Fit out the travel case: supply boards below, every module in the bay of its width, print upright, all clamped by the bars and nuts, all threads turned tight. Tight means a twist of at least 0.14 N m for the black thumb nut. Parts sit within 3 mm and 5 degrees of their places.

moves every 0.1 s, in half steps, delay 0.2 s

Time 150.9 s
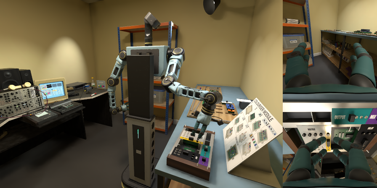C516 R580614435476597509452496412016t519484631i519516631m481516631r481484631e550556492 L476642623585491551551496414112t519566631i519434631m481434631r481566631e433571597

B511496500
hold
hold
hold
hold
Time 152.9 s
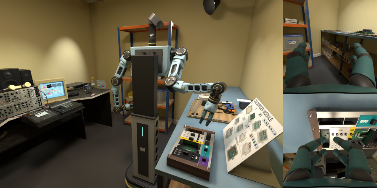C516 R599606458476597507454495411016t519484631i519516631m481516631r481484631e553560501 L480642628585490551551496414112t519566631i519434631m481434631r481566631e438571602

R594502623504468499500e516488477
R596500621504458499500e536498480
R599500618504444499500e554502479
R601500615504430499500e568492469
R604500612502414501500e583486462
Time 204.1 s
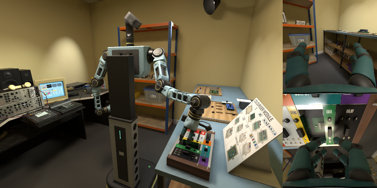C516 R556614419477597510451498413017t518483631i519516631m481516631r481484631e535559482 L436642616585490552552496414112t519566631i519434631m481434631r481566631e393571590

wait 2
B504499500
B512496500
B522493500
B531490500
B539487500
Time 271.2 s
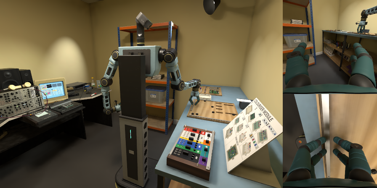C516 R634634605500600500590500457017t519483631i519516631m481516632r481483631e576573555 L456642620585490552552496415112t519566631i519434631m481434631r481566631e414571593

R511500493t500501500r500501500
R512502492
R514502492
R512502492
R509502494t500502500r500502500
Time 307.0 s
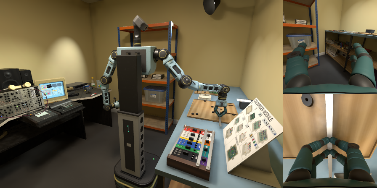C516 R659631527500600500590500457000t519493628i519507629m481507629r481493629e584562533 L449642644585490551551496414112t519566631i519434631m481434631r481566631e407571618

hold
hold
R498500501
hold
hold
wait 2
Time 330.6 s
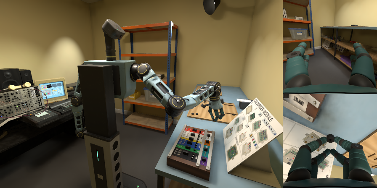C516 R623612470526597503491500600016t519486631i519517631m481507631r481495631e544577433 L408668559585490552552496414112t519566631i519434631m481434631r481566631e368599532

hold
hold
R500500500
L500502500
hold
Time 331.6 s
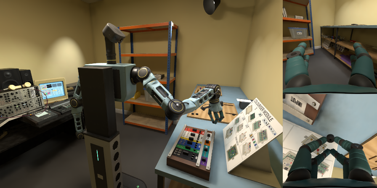C516 R621614468526597503489500599016t519486631i519517631m481508631r481495631e541580431 L408670559585490552552496414112t519566631i519434631m481434631r481566631e366600532

R416496384500478500500
R412496377498476501500t500505498i500493498m500495498r500506498
R410496375498476501500i500492498m500494497r500506497
R410496375498476501500t500506498m500493497r500507497
R410496375498476501500t500506498i500490497m500492497r500508497
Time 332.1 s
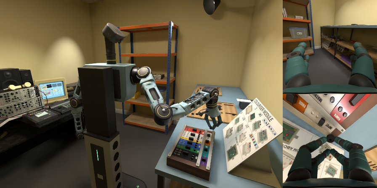C516 R604613444525596508473499596015t519486631i519518632m481507631r481495631e519582422 L408670558585490552552496414112t519566631i519434631m481434631r481566631e366600532

R410496375498476501500e406492489
R410496375498476501500e417500500
R410498375499476502500r500508496e426496504
R410498375499476502500e433484498
R410498377499476502500
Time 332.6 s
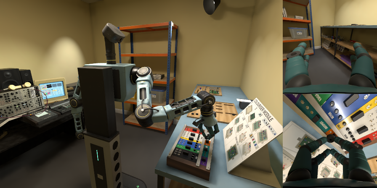C516 R584613417524596512456500590015t519486631i519518632m481507631r481495631e498580419 L408671558585490552552496414112t519566631i519434631m481434631r481566631e366600532

R414498383500476500500
R423496395500480500500
R437496416498484501500
R457498441498488501500
R477500469t500505498i500491497m500493497r500506497
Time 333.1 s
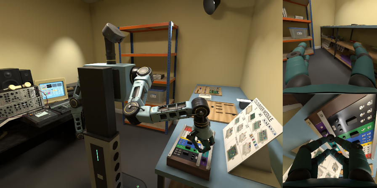C516 R568612395522596516443499582015t519486631i519518632m481507631r481495631e488574417 L407670558585490552552496414112t519566631i519434631m481434631r481566631e366600532

R491500488t500503499i500494498m500496498r500504498
hold
hold
Rt500504499
hold
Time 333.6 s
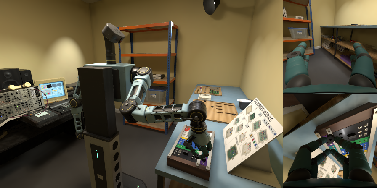C516 R564612389521596516440500580016t519486631i519518632m481508631r481495631e487573417 L408670558585490552552496414112t519566631i519434631m481434631r481566631e366600532

hold
hold
R504500505
hold
R503500503
hold
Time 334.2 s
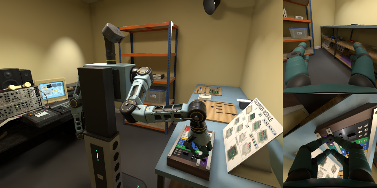C516 R564612389521596516440500580016t519486631i519518632m481508631r481495631e487573417 L408670558585490552552496414112t519566631i519434631m481434631r481566631e366600532

hold
R504516501
R506532498
R508540498
R504536499499500502500
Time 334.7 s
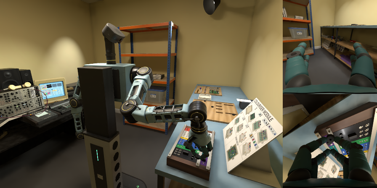C516 R565615389521596516440500580016t519486631i519518632m481508631r481495631e487574417 L407671558585490552552496414112t519566631i519434631m481434631r481566631e366600532

R502526499
R501518502
R501512502
R501508502
R501506502
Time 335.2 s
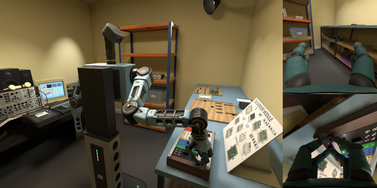C516 R565620389520597516440499580016t519486631i519518632m481508631r481495631e488575418 L408670558585490552552496414112t519566631i519434631m481434631r481566631e366600532

hold
hold
R502502501500516500500e504522513
R504502499500536500500i500492497m500494497r500506497e504536524
R504502493500574500500t500505498i500491497m500493497r500507497
R505502488500608500500i500490497m500492497
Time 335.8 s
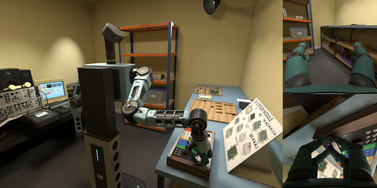C516 R565621389521597515443500582015t518486631i519518631m481508631r481495631e489578420 L407671558585490552552496414112t519566631i519434631m481434631r481566631e366600532

R503502487498632499500t500506498r500508496e494542537
R500500485498640499500e502544539
R496502487499644498500e509538533
R494502485499644498500e515532525
R491502488499644498500e527530522
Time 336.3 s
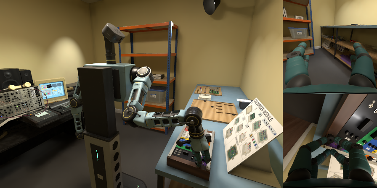C516 R565621385524597492531500595015t518486631i519517631m481507631r481495631e488586427 L407671558585490552552496414112t519566631i519434631m481434631r481566631e366600532

R489500491498644501500e541532522
R488500493498644501500
R486502495498646501500
R485500500498646501500
R485500504498644501500
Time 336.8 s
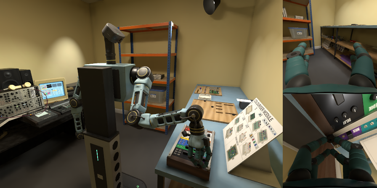C516 R562621383508597476595500530015t518486631i519517631m481507631r481495631e496593431 L407671558585490552552496414112t519566631i519434631m481434631r481566631e366600532

R488500508498640501500e538486479
R488500509498636501500e500444438
R489500511498636501500e482416414
R489500513498640501500e486414421
R494500516500644500500e500428440
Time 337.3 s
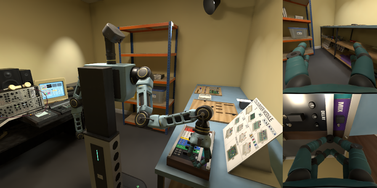C516 R558621384481597482569500427015t518485631i519516631m481507631r481495631e502588425 L407671558585490552552496414112t519566631i519434631m481434631r481566631e366600532

R497500518500644500500e505446459
R501500518500644500500e508464475
R503500518500644500500e507482488
R509500516500644500500e504498499
R511500516500644500500e500514508
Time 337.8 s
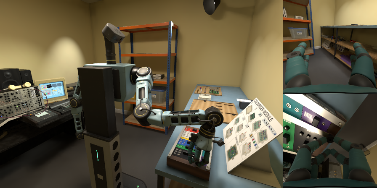C516 R558621388475596507471500404015t518486631i519517631m481507631r481495631e503577416 L408670558585490552552496414112t519566631i519434631m481434631r481566631e366600532

R514500513498642501500e498524517
R515500510498642501500e493530521
R518500505498642501500e491536527
R518500503499640498500e491542534
R513500501500606500500
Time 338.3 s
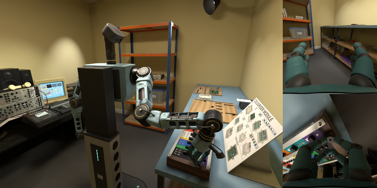C516 R561621391494597525403499478015t518486631i519517632m481507631r481495631e503581420 L408670558585490552552496414112t519566631i519434631m481434631r481566631e366600532

hold
R502502501500522500500
Rt501505498i499492497m500494497r500506497
R501500502500500500500t501503499i499494498m500496498r500504498
Ri499494498
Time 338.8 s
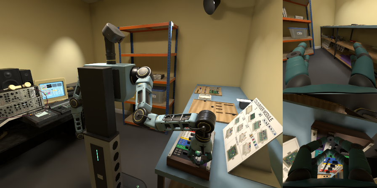C516 R563621391506597525403500525015t518486631i519517632m481507631r481495631e502586423 L408670558585490552552496414112t519566631i519434631m481434631r481566631e366600532

Ri499494498
R501500502500496500500t500502499i499496499m500497499r500503499
R499500502500490500500t500501500i500499500m500499500r500501500
R495496504500468500500t500498500i500502500m500502500r500498500
R490492503500430500500t500496500i500504500m500504500r500496500
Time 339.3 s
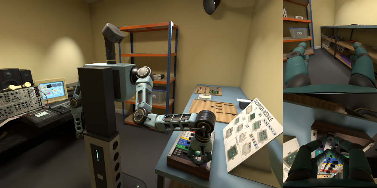C516 R563621391506597525402500522016t519486631i519518632m481508631r481494631e502585423 L408670558585490552552496414112t519566631i519434631m481434631r481566631e366600532

R486488502500392500500t500493500i500507500m500510500r500490500
R485486498500370500500t500494500i500504500m500510500r500488500
R484486496500362500500t500498500i500499500r500490500
R485490492501362502500t500501500
R487494489501360502500i500496499
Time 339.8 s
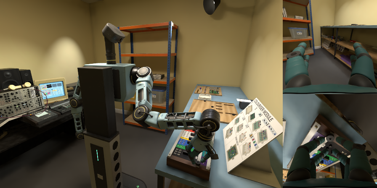C516 R560619390490597523408500461029t519479631i519523632m481517631r481485631e502578417 L408670558585490552552496414112t519566631i519434631m481434631r481566631e366600532

R491496488502360501500
R494498487502360501500
R498498486502360499500
R502498485502360499500
R505498486502360499500e469480494
